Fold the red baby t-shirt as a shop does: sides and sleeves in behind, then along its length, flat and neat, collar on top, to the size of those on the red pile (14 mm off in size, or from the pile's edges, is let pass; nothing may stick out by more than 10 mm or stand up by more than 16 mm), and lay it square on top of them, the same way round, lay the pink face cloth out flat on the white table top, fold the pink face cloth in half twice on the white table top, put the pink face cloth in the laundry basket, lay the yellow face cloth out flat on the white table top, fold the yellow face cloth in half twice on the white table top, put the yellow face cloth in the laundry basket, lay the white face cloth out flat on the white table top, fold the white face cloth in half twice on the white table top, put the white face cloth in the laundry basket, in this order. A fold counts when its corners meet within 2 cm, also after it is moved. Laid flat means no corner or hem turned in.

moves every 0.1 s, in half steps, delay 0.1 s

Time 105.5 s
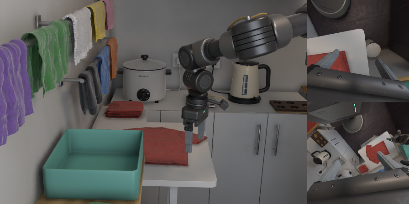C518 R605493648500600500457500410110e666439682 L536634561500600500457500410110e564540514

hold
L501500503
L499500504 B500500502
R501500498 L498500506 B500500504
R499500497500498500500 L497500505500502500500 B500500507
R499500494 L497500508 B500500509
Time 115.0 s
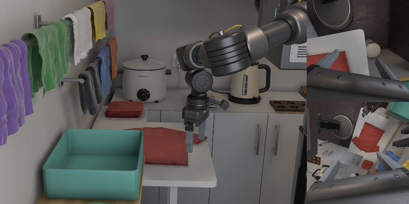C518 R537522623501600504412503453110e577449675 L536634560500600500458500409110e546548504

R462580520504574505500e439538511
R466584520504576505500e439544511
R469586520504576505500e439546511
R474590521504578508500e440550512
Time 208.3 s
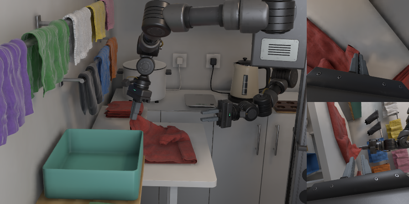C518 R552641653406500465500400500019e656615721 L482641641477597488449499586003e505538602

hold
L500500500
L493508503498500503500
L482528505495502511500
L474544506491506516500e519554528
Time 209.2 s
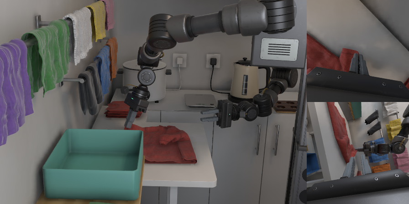C518 R552641653406500465500400500019e656615720 L476652643465592482452499588003e510549608

L487528505e514538505
L489524505500502500506
hold
hold
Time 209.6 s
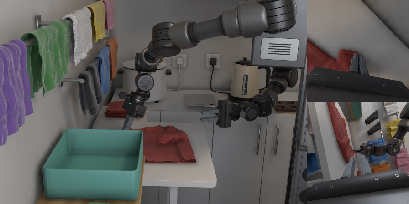C518 R552641653406500465500400500019e656615720 L474657644464592482453499588003e513556610

hold
L500500500499500502508
hold
L500500500
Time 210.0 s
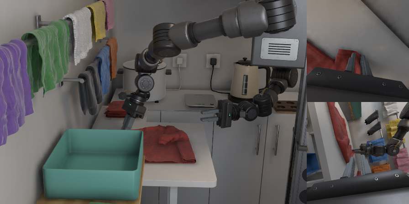C518 R552641653406500465500400500019e656615720 L474657644464591481453499588015e513557611

hold
L501498503
L499498512
L499496519503500499505
L500496524
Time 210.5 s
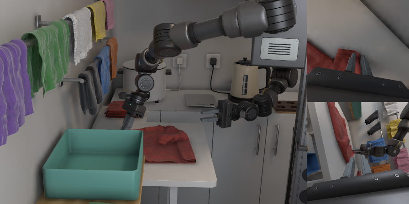C518 R552641653406500465500400500019e656615720 L473657645464591481453499588015e514557612

L506486516500498500514
L520464499
L533444481500500500510
L538436473
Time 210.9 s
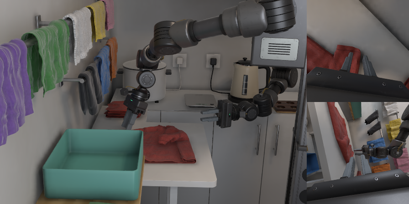C518 R552641653406500465500400500019e656615720 L476652648464591481452499588037e514555613

L545446470502498497500
L553468466507490490500e471466453
L562488460511482484504e472470446
L564498457515478479500e472470442
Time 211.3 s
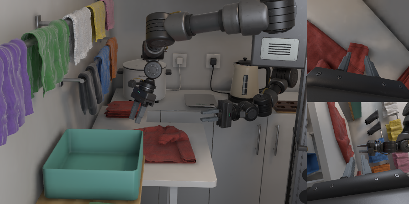C518 R552641653406500465500400500019e656615720 L485644642467593484449498586044e507547604

L565500455515478479500e476482437
L565498455515480479500
L566498458515480479504
L566498458515480479500
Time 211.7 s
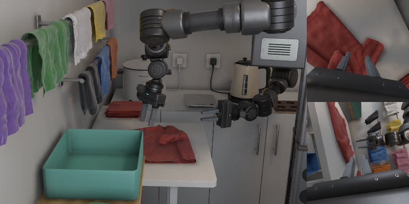C518 R552641653406500465500400500019e656615721 L498643633482598490437497578048e502543592

L566498458515480479500
L566498458515480479500
L553498466513482482500
L530498482
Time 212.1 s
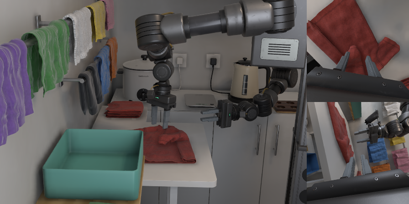C518 R552641653406500465500400500019e656615721 L510643625496600498427498568048e500546576

L512500494
hold
L501500503
hold
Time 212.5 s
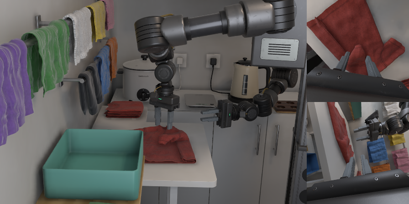C518 R552641653406500465500400500019e656615720 L513643624499600500425499566048e500547571

hold
hold
R497496493500498500500
R493490485499494502500
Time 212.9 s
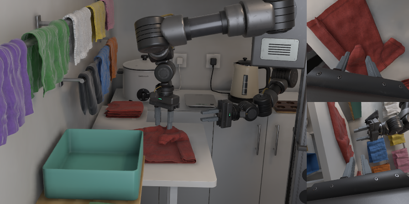C518 R552641653406500465500400500019e656615720 L513643624499600500425499566048e500547571

R485482473499488504500
R481474460498482506500
R477464445499476509500
R478456434498472510500
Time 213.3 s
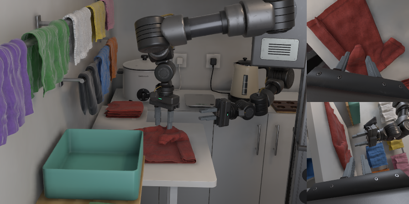C518 R550637647410497457503400501019e652616721 L513643624499600500425499566048e500547571

R482448424499466512500e429512519
R488444416503460514500e416508522
R496440412506454516500e407504525
R508440408509450518500e401500524
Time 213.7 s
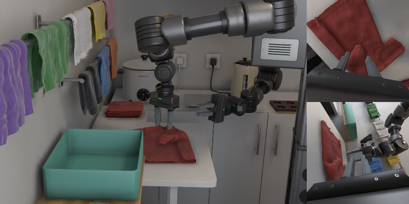C518 R546627632423490437511401502019e640618724 L513642624499600500425499566048e500547571

R522444408514446519500e393496528
R536450413517444521500e385488529
R548460424523442523500e379480530
R561472437529440525500e378470532
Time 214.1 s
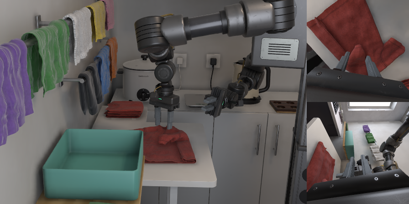C518 R551617614451488414524403500019e620618728 L513643624499600500425499566048e500547571

R571488454535438527500e375460533
R576506475540438530500e372448533
R574524498546440532500e375438533
R570540522549442534500e377428529
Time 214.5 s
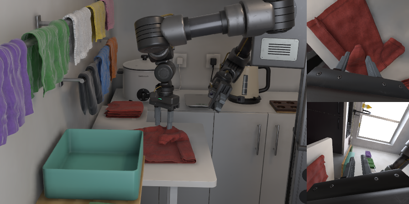C518 R565615607490505401544411491019e597611734 L513643624499600500425499566048e500547571

R560554547554444535500e384418527
R547564572557446537500e390410526
R531566595560450537500e398404524
R513566614560454537500e406400523
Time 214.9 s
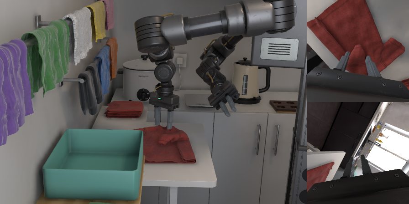C518 R575626616519541411568429482019e575596739 L513643624499600500425499566048e500547571

R496560629560458537500e416396519
R480552642558460536500e425392516
R464540646556466534500e438394513
R455526649555468533500e446396511
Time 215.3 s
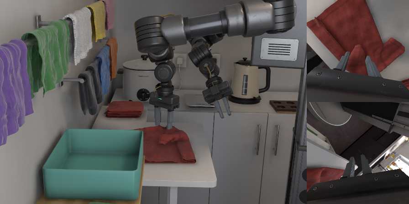C518 R574637641525576440588456481019e559577744 L513643624499600500425499566048e500547571

R448514644552472534500e454402507
R446502638548474529500e462408505
R444492627545478526500e468416500
R447484614540482523500e476424500
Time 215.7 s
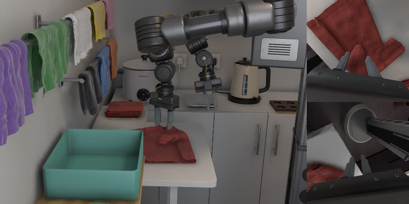C518 R564639669515595472597481487019e551558746 L513643624499600500425499566048e500547571

R453482599534484521500e482436497
R461480580527488517500e488448496
R468482563522490513500e490458498
R478484546516494509500
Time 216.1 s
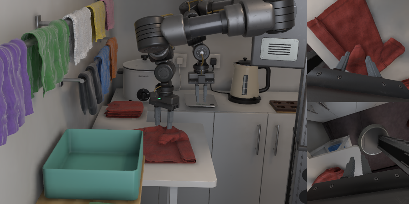C518 R555636687504600494600496495019e547545747 L513643624499600500425499566048e500547571

R486490527511496505500
R492494511
hold
R500500500
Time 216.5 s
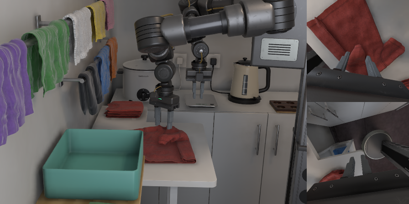C518 R552634692500600500600500497019e546541747 L513643624499600500425499566048e500547571

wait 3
L499516497
L498530496
L499542494
L498540496
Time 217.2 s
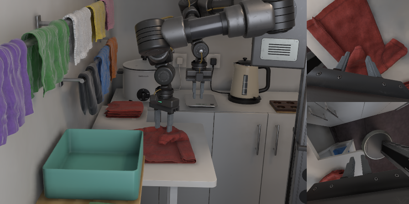C518 R553634692500600500600500497019e546541747 L512646624499600500425500566048e500549571

L499542494e506522502
L498540496500500500497
L498540496
L498538496
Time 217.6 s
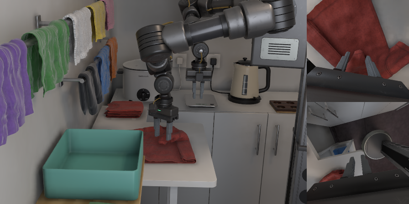C518 R553634692500600500600500497019e546541747 L512654623500600500425500567045e502553571

L499524497
L498510499
L500500500
L501500498500500500493
hold
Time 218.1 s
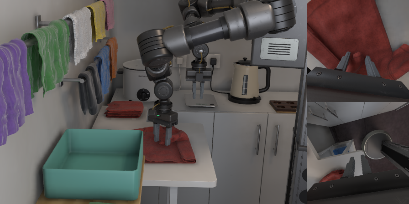C518 R553634692500600500600500497019e546541747 L512659622499600500425500566045e503557571

hold
hold
L500500500500500500492
hold
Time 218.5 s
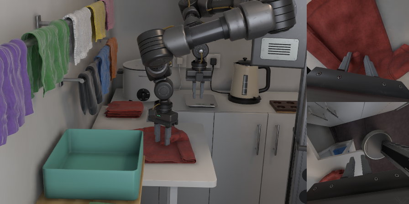C518 R553634692500600500600500497019e546541747 L512659622500600500425500566038e503557571

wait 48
L500500500500500500490
L500500500500500500490
L500500500500500500490
hold
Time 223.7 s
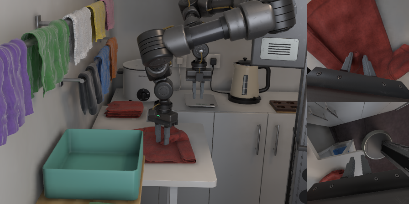C518 R553634692500600500600500497019e546541747 L512659622499600500425500566022e503557571

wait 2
L502498501500500500492
hold
L500500500
hold
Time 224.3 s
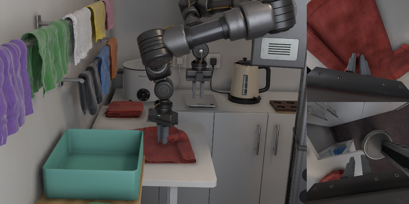C518 R553634692500600500600500497019e546541747 L512659622500600500425500566012e503557571

L500500500500500500497
hold
hold
hold
L500500500500500500497
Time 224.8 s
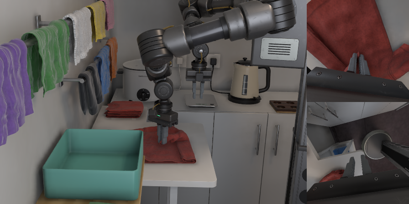C518 R553634692500600500600500497019e546541747 L512659622500600500425500567009e503557571

hold
hold
L501500498
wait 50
L505486503500492500500
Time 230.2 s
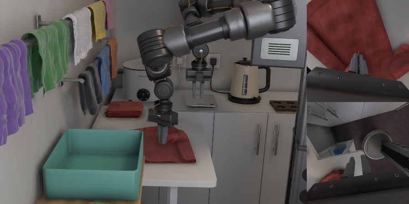C518 R553634692500600500600500497019e546541747 L512659622500600500425500566004e503557571

L510474510501486498500
L513464514501480498500
L514464512500480500500
L514464512500480500500
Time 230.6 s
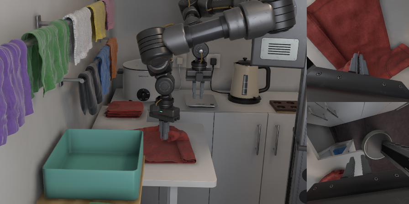C518 R553634692500600500600500497019e546541747 L514654624500600500419500559004e502555571

L514466512500482500500
L512466511500482500500
L514466512500480500500
L521468515500478500500e496480519
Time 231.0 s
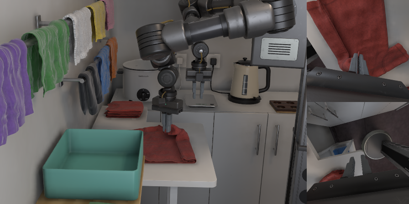C518 R553634692500600500600500497019e546541747 L516647626500600501412499548004e501553573

L531472522498476499500e496474534
L536474525498476499500e498470542
L536474525500474500500e500474542
L537474523500474500500e500470542
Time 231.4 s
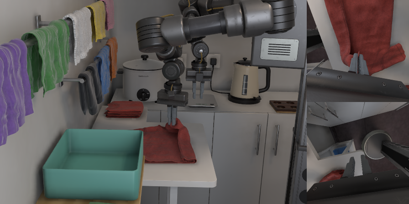C518 R553634692500600500600500497019e546541747 L522641630500600500406500533004e501548579

L537476523500474500500e502468546
L537476523500474500500e504472544
L536476525501474498500e505480538
L537482523499478497500e505478538
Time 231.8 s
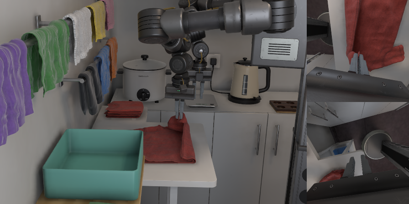C518 R553634692500600500600500497019e546541747 L529637635499600500401499516004e501542587

L535488520498480499500e508476542
L536494518500480500500e510486541
L536496518500480500500
L536496518500480500500
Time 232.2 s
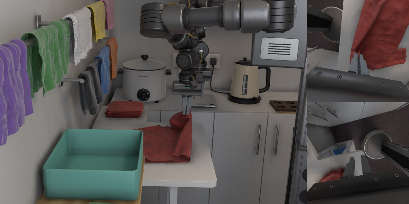C518 R553634692500600500600500497019e546541747 L536634639500600500400500502004e503538595

L536496518500482500500
L536496518500482500500
L535496517500482500500
L522496510500488500500
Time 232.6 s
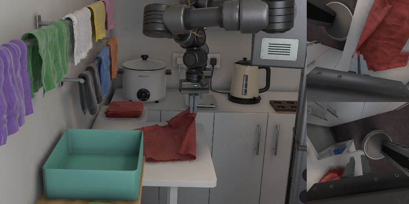C518 R553634692500600500600500497019e546541747 L543634642500600500401500489004e505540602

hold
hold
hold
L500500500
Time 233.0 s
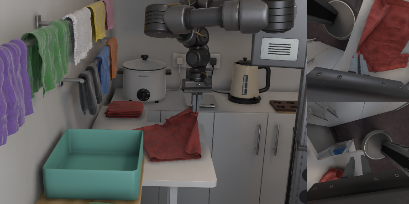C518 R553634692500600500600500497019e546541747 L545633643500600500401500486004e506540604

hold
hold
hold
hold
hold
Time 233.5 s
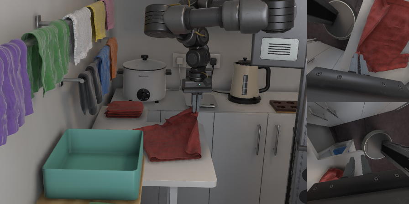C518 R553634692500600500600500497019e546541747 L545633643500600500401500486004e506540604

L523514509
L545526519
L561534528
L558534528500498500500
L553540525
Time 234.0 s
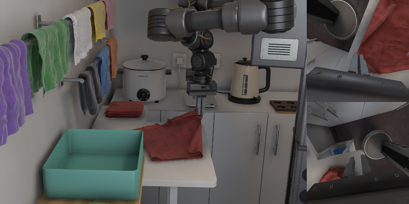C518 R552634692500600500600500497019e546541747 L552637646500600500401500486004e510545610

L546546518
L541550514e533542533
L539550515
L532546513
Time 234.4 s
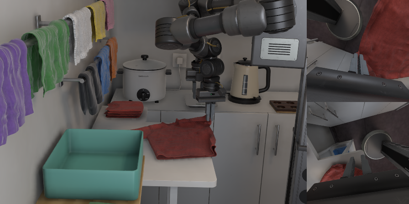C518 R553634692500600500600500497019e546541747 L561646651500600500401500485004e516553618

L523542509
L517538504
L512534504
L509524501
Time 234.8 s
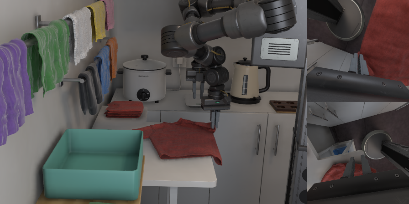C518 R553634692500600500600500497019e546541747 L566655653500600500401500485004e521560621

hold
hold
hold
hold
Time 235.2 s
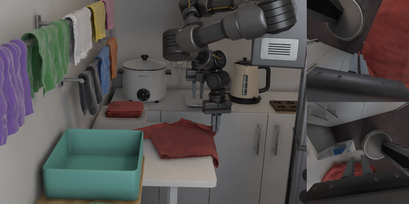C518 R553634692500600500600500497019e546541747 L567658653500600500401500485004e522563621

hold
hold
R465510490499496502510
R429520483499492502520
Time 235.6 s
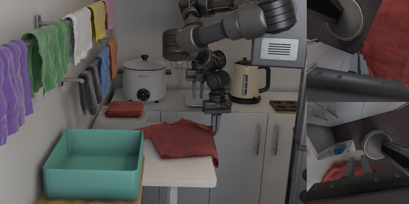C518 R553634692500600500600500497019e546541747 L567658653500600500401500485004e522563621

R406526478500490500500
R404524477500490500525
R405524475502490501500 L498500499
R412526473501490503500
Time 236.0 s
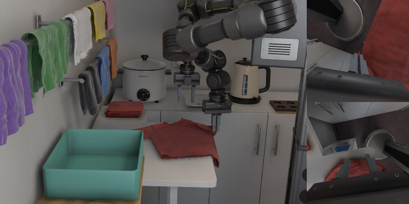C518 R537638688500600500600500503050e544543742 L567658653500600500401500485004e522563621

R440530456499490502500e472514439
R468534437499490502500
R488536423500490500500
R493536419502490501500
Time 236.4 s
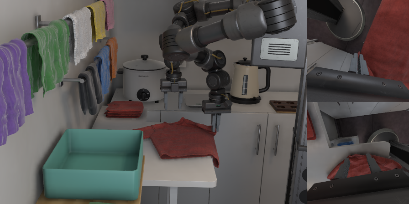C518 R524644680500600500600500510050e539546731 L567658653500600500401500485004e522563621

R493538419502492501500
R493538427499492502500
R494546452
R498548482
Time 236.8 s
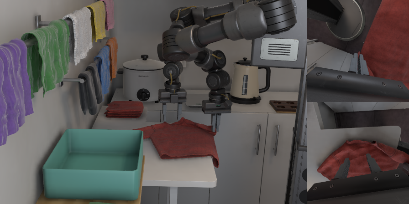C518 R523652665500600500599500516050e535553716 L567658653500600500401500485004e522563621

R501534498
hold
hold
R500500500
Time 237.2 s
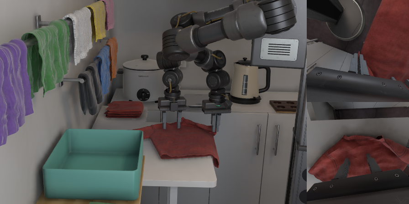C518 R522658662500600500599500517050e536558713 L567658653500600500401500485004e522563621

hold
hold
R500504500
R500506500
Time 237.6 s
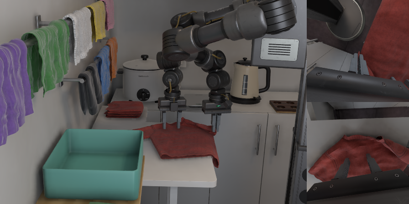C518 R522658662500600500599500517050e536558713 L567658653500600500401500485004e522563621

R500508500
R500508500
R501508498
R501508498
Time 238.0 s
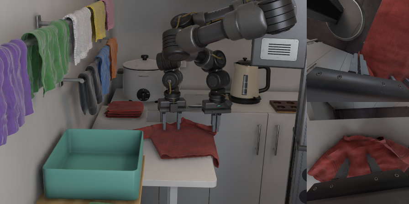C518 R522660662500600500599500516050e536559713 L567658653500600500401500485004e522563621

R500508500
R500508500
R500500500
hold
